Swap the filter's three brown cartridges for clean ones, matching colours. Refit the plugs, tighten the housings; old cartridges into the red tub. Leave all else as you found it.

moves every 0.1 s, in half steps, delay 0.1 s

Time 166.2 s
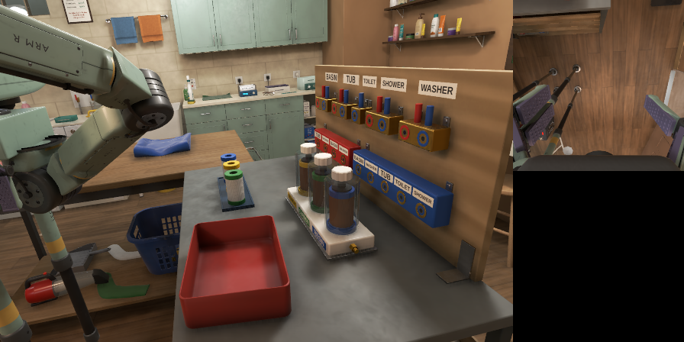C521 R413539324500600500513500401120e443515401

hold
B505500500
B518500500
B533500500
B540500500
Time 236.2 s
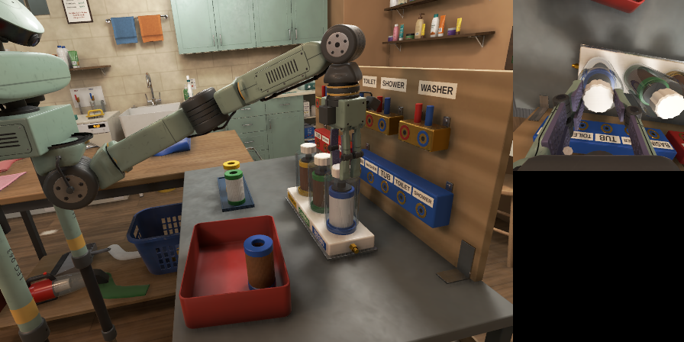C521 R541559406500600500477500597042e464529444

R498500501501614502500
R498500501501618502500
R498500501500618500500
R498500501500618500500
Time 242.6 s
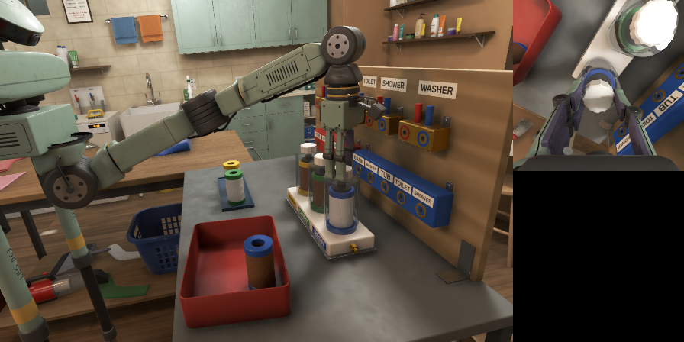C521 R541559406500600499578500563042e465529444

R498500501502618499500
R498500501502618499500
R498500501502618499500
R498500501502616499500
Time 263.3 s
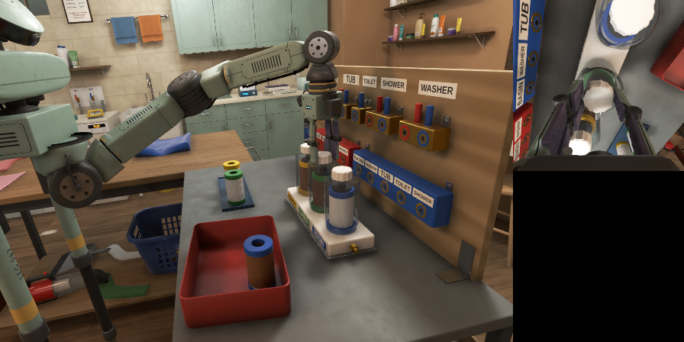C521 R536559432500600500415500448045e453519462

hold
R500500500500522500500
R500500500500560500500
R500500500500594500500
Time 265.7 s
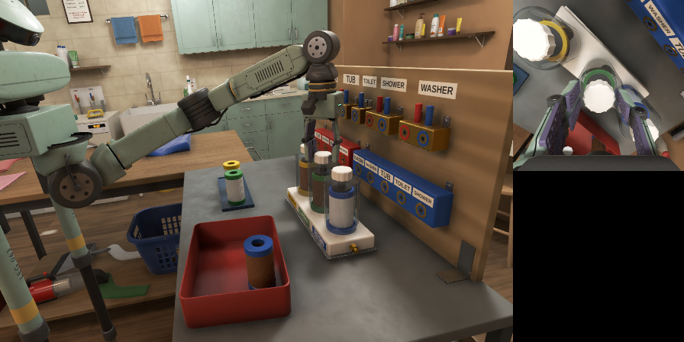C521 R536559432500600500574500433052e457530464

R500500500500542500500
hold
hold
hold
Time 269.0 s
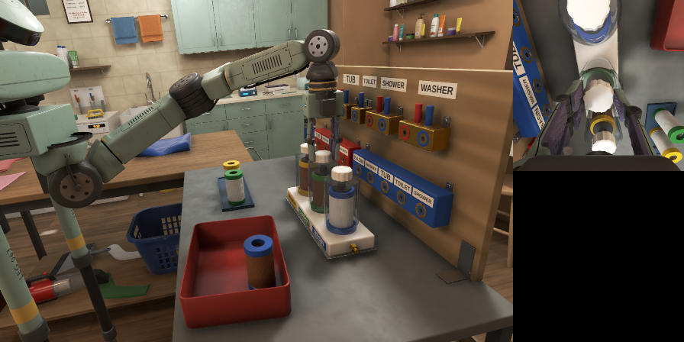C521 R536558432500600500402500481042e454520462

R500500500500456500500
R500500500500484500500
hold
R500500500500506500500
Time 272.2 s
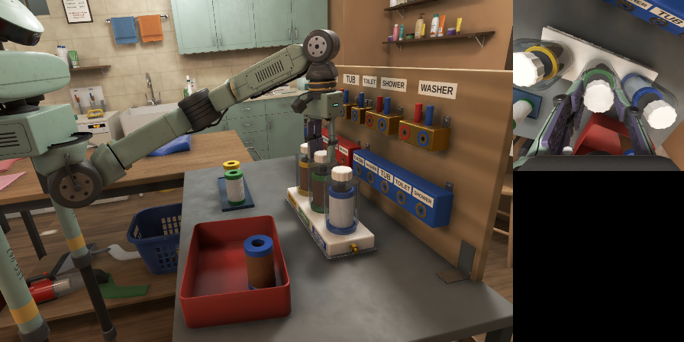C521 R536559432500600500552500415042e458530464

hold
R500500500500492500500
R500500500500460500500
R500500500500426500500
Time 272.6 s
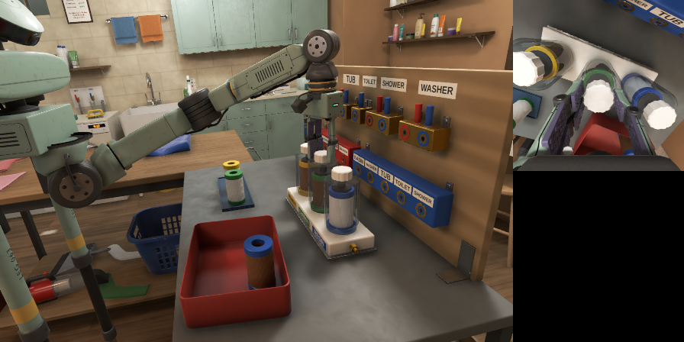C521 R536559432500600500554500416042e458530464

R500500500500400500500
R500500500500388500500
R498500501500378500500
R498500501500376500500
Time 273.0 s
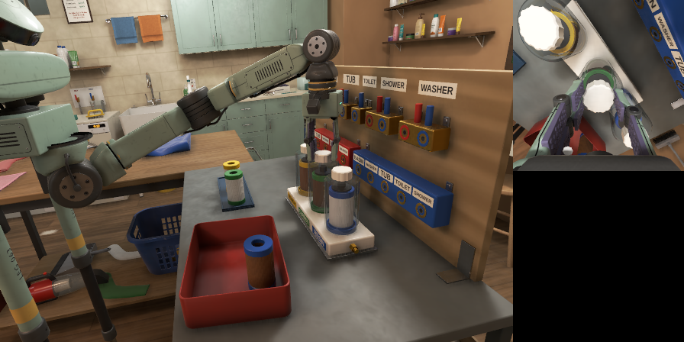C521 R536558432500600500593500464042e457529464

R500500500500378500500
R500500500500380500500
R500500500500378500500
R500500500500380500500
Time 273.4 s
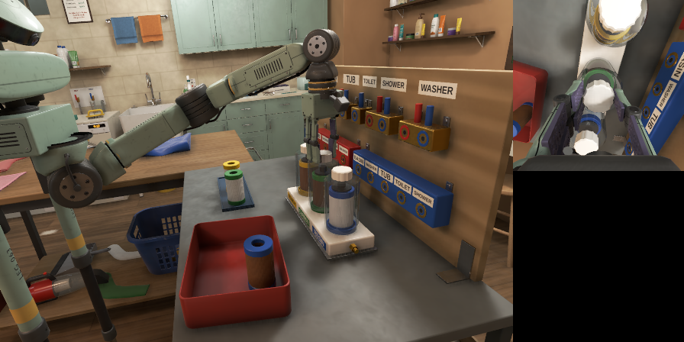C521 R536558432500600500588500548042e456527464

R498500501500378500500
R498500501500380500500
R500500500500378500500
R500500500500380500500
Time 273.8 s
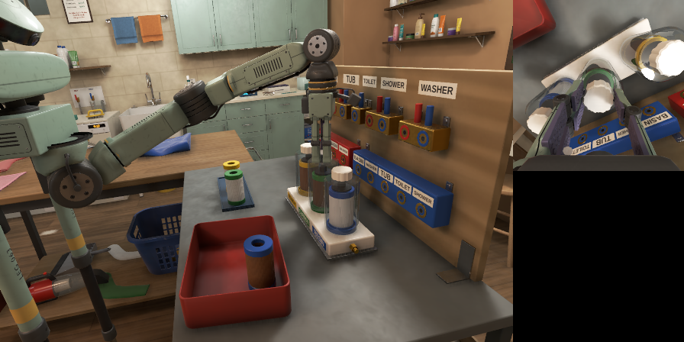C521 R536558432500600500521500598042e456525463

R500500500500378500500
R498500501500380500500
R498498501500380500500e497494500
R498496501500380500500
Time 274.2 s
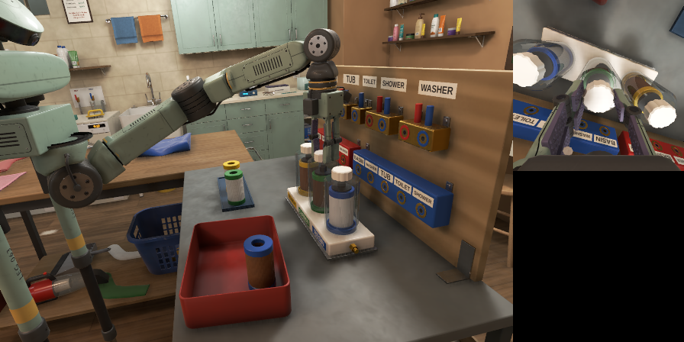C521 R536558432500600500440500580042e455523462

R498496501500378500500
R498494501500384500500
R498494501500400500500
R498492501500420500500
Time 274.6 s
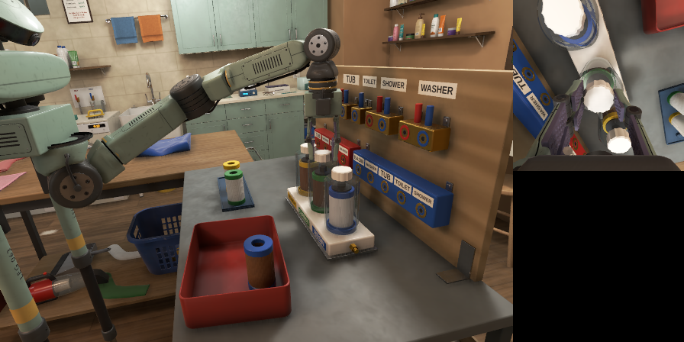C521 R536558432500600500400500508042e454521462

R500496500500454500500
R502498499500482500500
hold
hold
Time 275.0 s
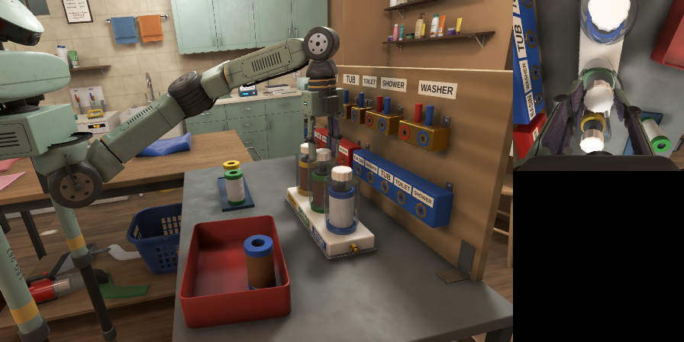C521 R536557432500600500404500471042e453520462

hold
hold
R498478501
R497454500
R493424498502500496500
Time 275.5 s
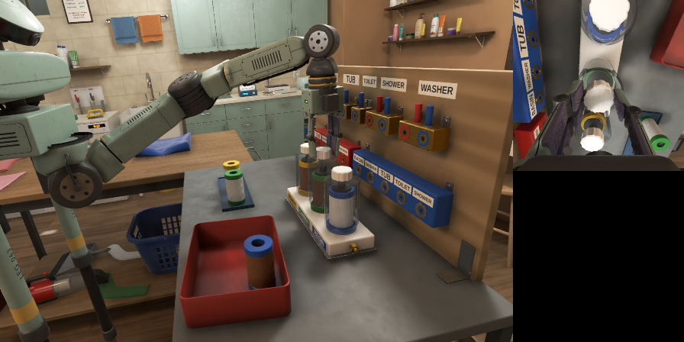C521 R536555432500600500404500471042e453519461

R489404499501500492500
R486396498501500489500
R484404500501500489500e488472484
R472430500e488486502
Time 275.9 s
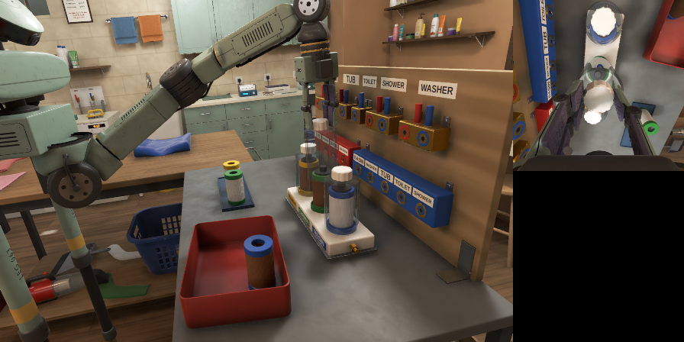C521 R533535432506600500405506471042e451512456

R454460500e478494530
R430482502500502500500e457494562
R407492502e441494580
R393498501498504501500e432494582
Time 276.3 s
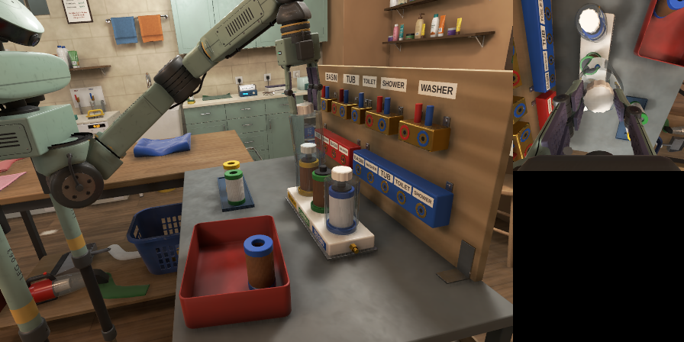C521 R522528432509600501404509472042e446509462

R393502501500504503500e432496572
R396516501e435502567
R403532500501502504500
R419554501498504507500
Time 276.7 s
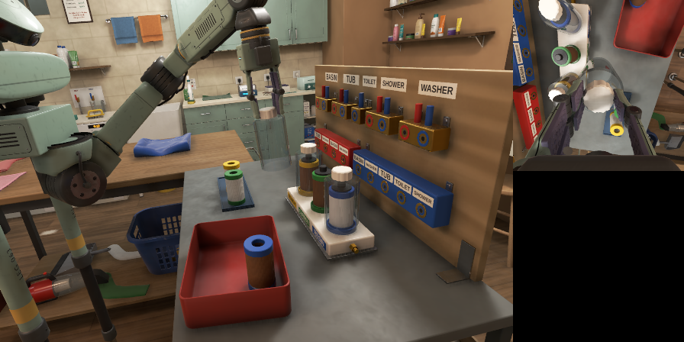C521 R501529433509600501404509474042e432508478

R432572501497504510500
R450586501497504512500
R460594501498502514500
R463598501499502508500e487546536
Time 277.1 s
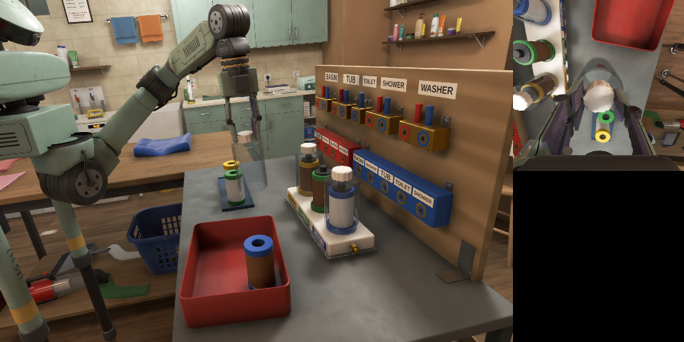C521 R488545433503600500403503476042e423514489

R463596501500502503500e483548536
R472592500498504501500
R484586500
R494560499
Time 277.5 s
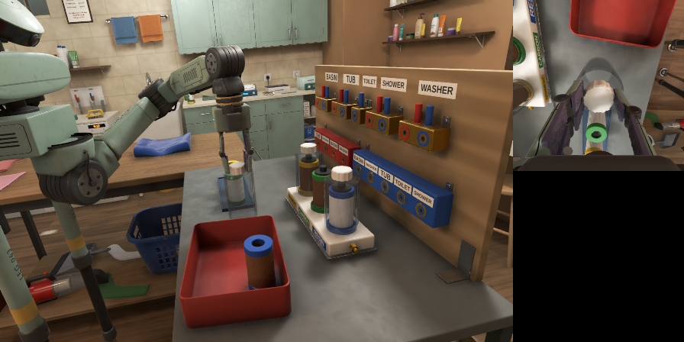C521 R481564433500600500402500478042e420523496

R498534501
R500512500
R500504500
hold
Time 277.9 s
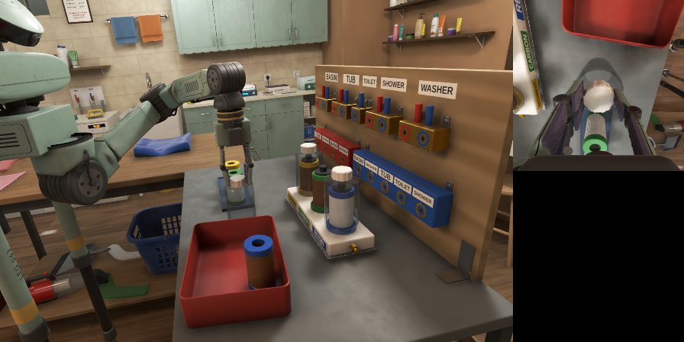C521 R481571433500600500402500478042e420527498

hold
R500502500500500500516
hold
hold
hold
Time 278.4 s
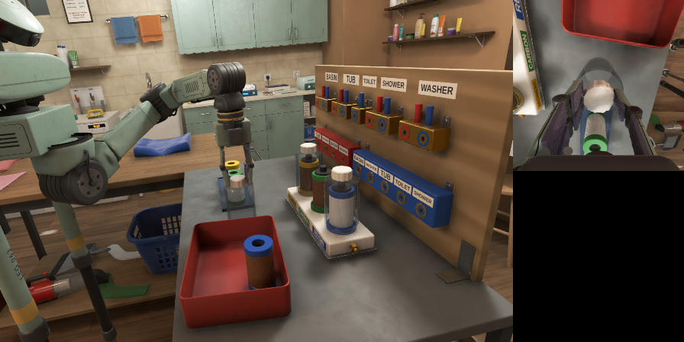C521 R481571433500600500402500478046e420527498

hold
R500500500
R500488500500500500510
R500466500
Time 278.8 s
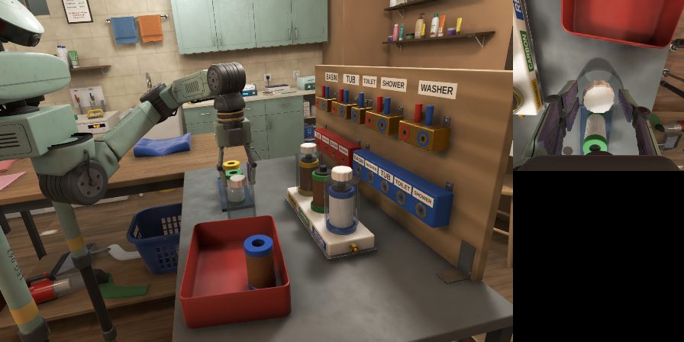C521 R481571433500600500402500478058e420527498

R513452500500498500500
R536452500500496500500
R566462499500496500500e545486470
R588472499e560492460
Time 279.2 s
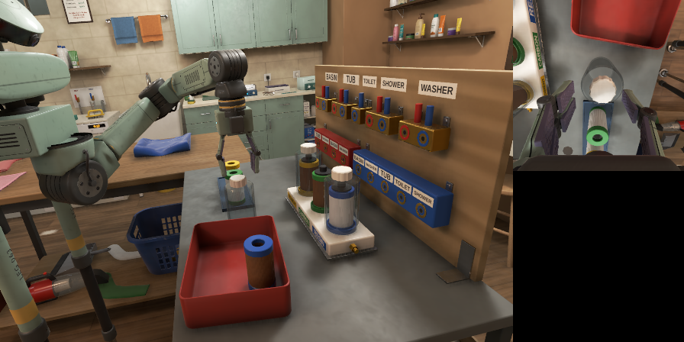C521 R484563433500600500403500477068e422523495

R601480499500496500500e565494453
R604488499502496499500e569498448
R607494499502496499500
R610500500
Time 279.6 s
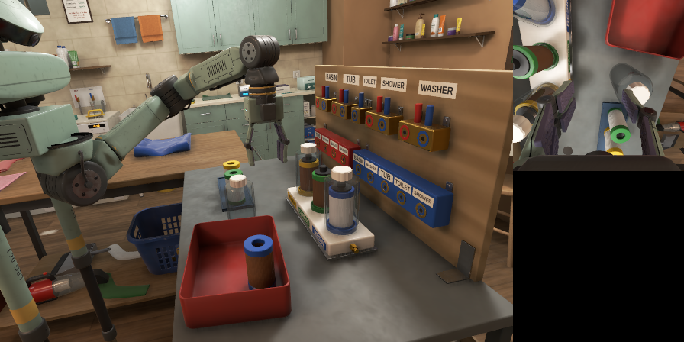C521 R503558433499600499403499474068e435522486

R610502500500496497500
R608502498
R594506499500496497500
R570516501
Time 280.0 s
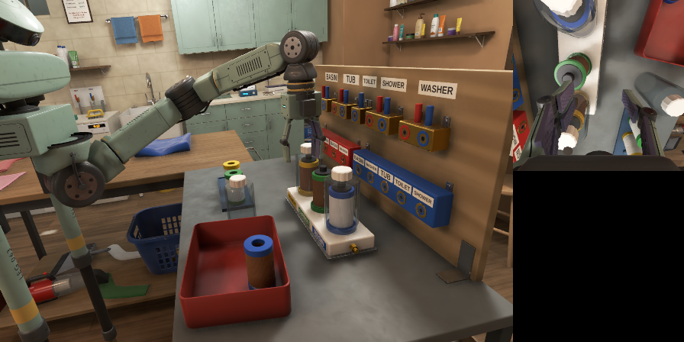C521 R526558432499600499404499472068e449523472

R541518500503498498500
hold
hold
R501500502
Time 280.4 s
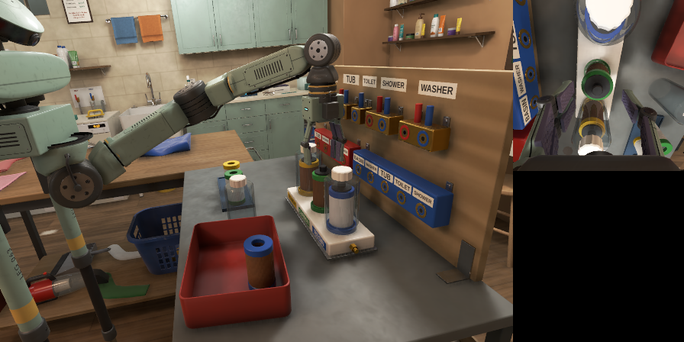C521 R535561432499600500404499471068e455525464

hold
hold
R502528499
R504552499
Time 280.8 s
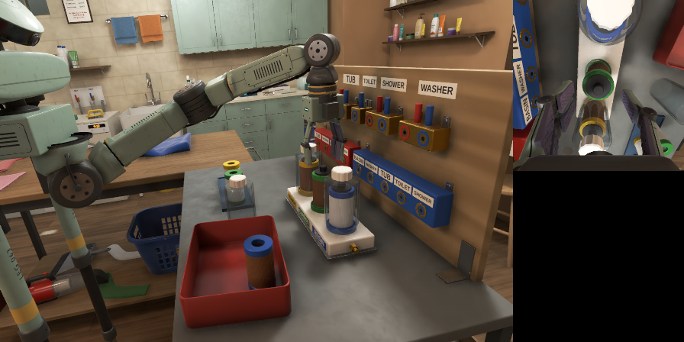C521 R536561432500600500404500471068e455525464

R504560499
R502546499
R500526500
hold
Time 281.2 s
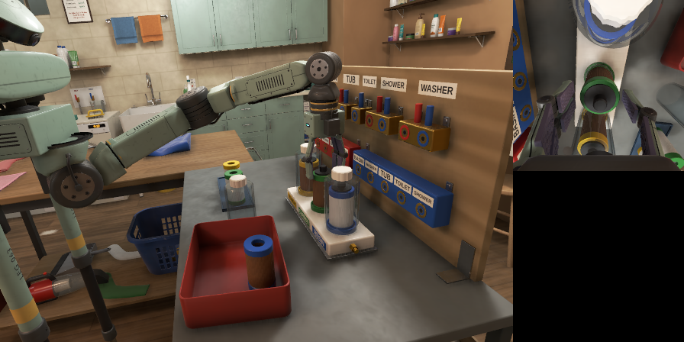C521 R536571432500600500404500471068e456530467

R500500500
R500500500499500498482
hold
hold
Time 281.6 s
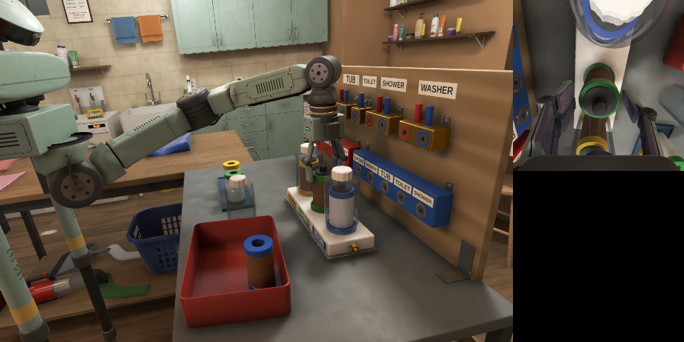C521 R536572432500600500404500471068e455530467

hold
hold
hold
hold
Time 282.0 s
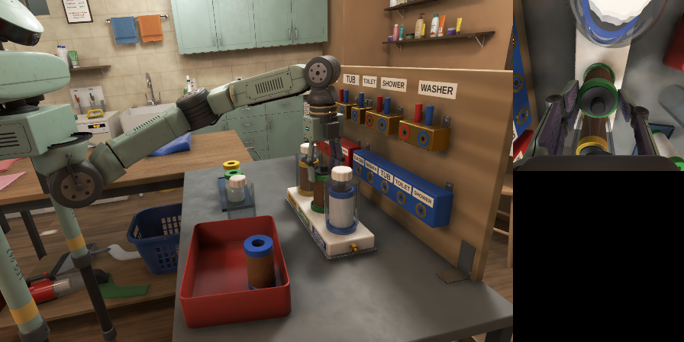C521 R536572432500600500404500471054e455530468

R500502500500500500495
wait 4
R500478500
R497454500
R480444491500506500500
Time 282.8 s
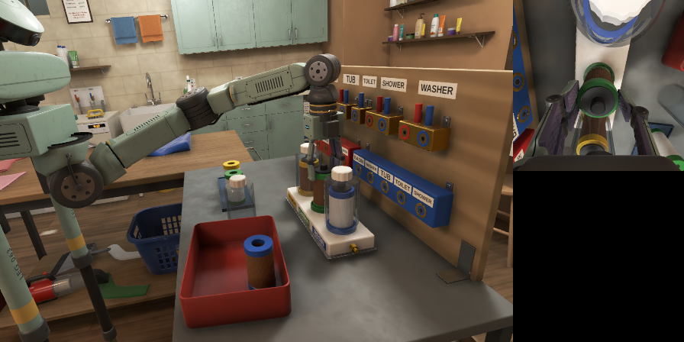C521 R536569432500600500404500471054e455530467

R454456478500512500500
R426468464500514500500
R407476457500516500500e461486544
R397478451501518502500e460486540
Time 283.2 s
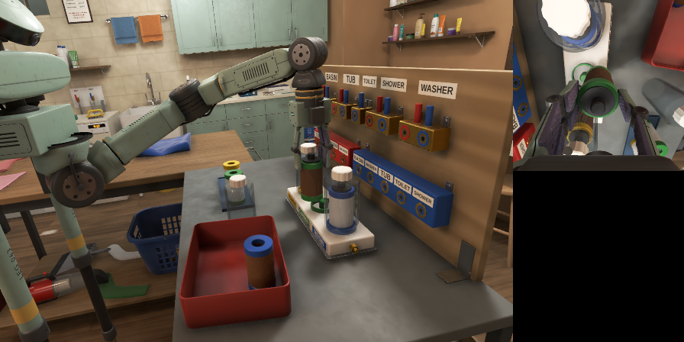C521 R525561427501600500402501478054e451524470

R395482451500520503500
R392482448500522503500
R392480448498522501500
R392480448498522501500
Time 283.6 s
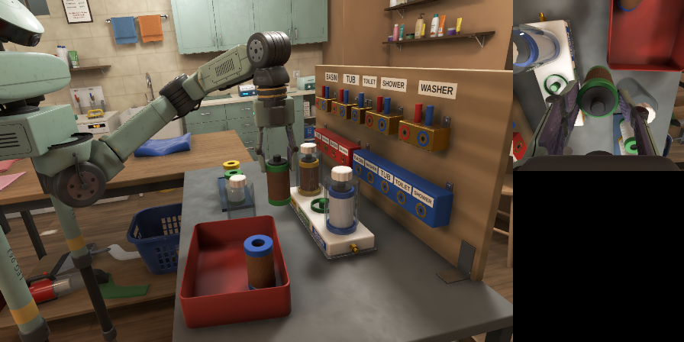C521 R503557417501600501400501493054e443521478

R393482449500522503500e478490515
R395482451500522503500
R396486450500522503500
R410506457500522503500
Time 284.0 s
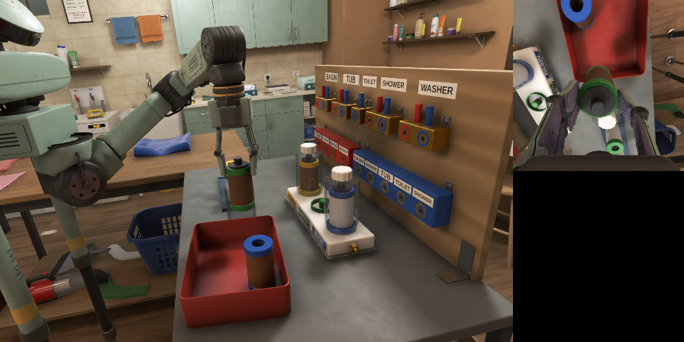C521 R482554407501600500400501508054e437518481

R429532465500522503500
R453568476500518503500e511532514
R466594483498518501500e516546518
R483604491498516501500e516552518
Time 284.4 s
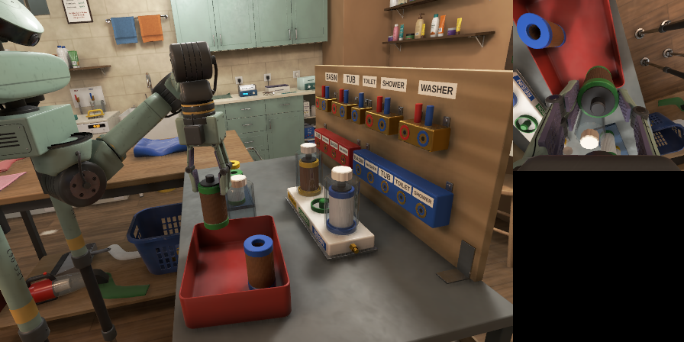C521 R468563401500600501402500522054e437519483

R492596496498514501500e514546514
R497568500e509532508
R497538500
R500514500
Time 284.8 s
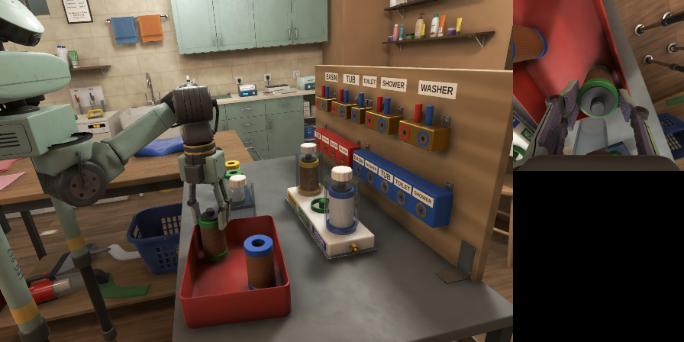C521 R467581400500600500405500530054e440528486

hold
hold
R500502500500500500514
hold
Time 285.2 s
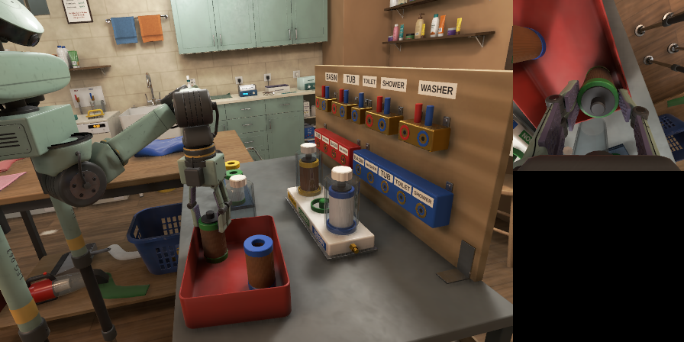C521 R466581400500600500405500530054e440529486

hold
hold
hold
hold
R501486502
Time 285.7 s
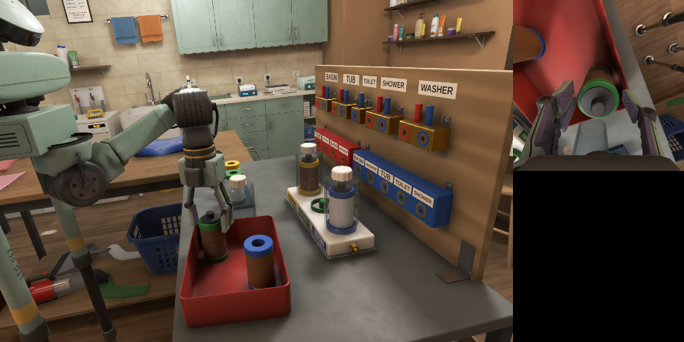C521 R466582400500600500405500530068e440529486

R501460502
R501430504500498500500
R501410507500492500500e484462492
R503414526500484500500e475470504
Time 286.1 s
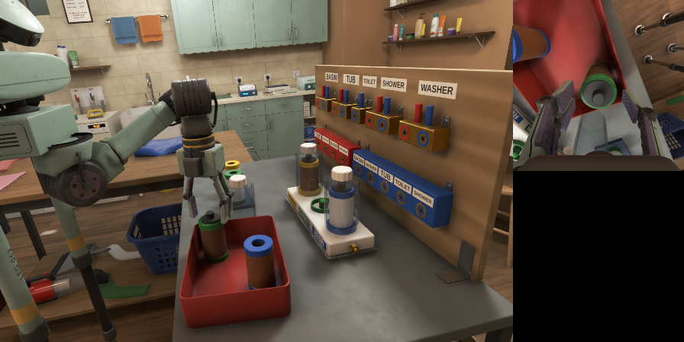C521 R467574400500600500404500530068e438526485

R507438553500482500500
R509462582501480502500
R512486598501478502500
R511496607500476500500e436524551
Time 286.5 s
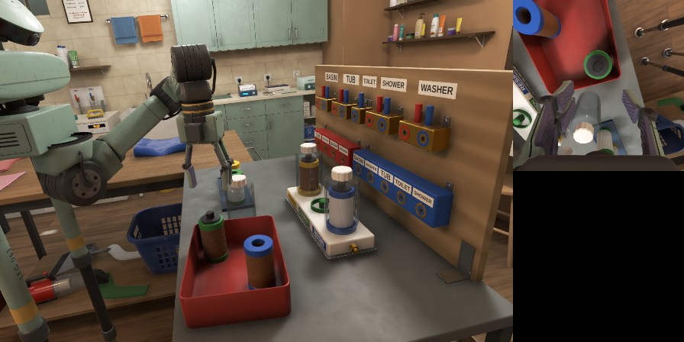C521 R468560410500600500402500518068e431522489

R511500611500474500500e435528549
R513502610500474500500e434522542
R514504611503474500500e420494531
R512510608503476500500e422490524
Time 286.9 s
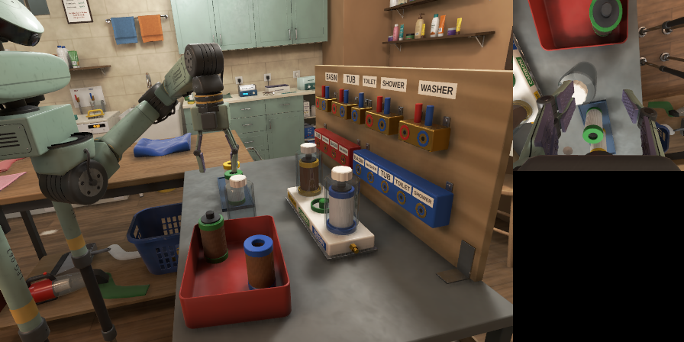C521 R471560432500600499400500500068e417527500

R512518608503476500500e435506524
R511530604500478500500
R511540601500480500500
R510544587502482499500
